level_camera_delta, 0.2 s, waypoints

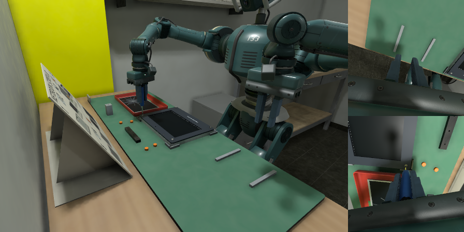R -130 286 803, 0 100 0, -61 0 -79, 19. L 231 211 452, 0 100 0, -65 0 76, 22. Base. Camera 392, 1 41 91, 100 -2 0

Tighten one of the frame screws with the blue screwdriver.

R500504500500515499481 L499500500 B500500500
